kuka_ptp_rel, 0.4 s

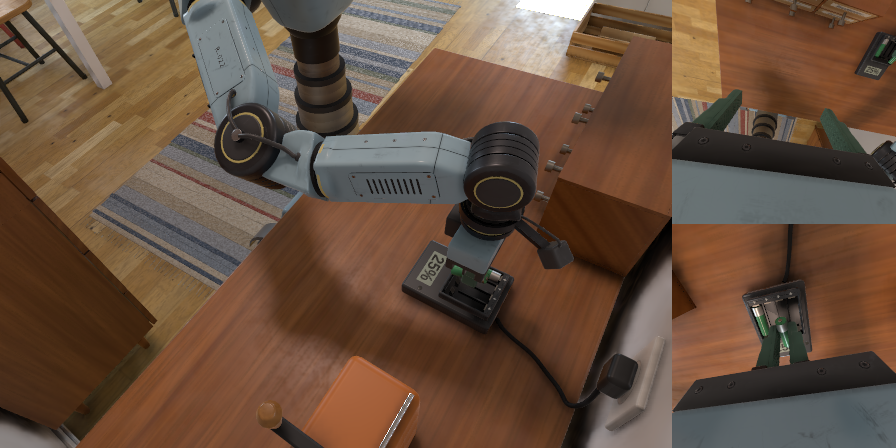R joints 60 40 -45 70 -120 103 17, 542 -369 81, -1 1 -100, 1 -100 -1, 13. L joints 116 6 -90 77 115 -98 73, 421 -32 340, 0 0 -100, 0 -100 0, 110. Torso joints 204. Camera 620 -714 640, -41 45 -79, 82 56 -11

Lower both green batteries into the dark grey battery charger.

R: PTP_REL {A1 -0.96, A2 -1.06, A3 -0.85, A4 -2.64, A5 -0.86, A6 -2.76, A7 -1.16}
R: GRIP(12.0)
L: PTP_REL {A1 -0.03, A2 -0.03, A3 -0.01, A4 -0.08, A5 -0.01, A6 -0.01, A7 -0.06}
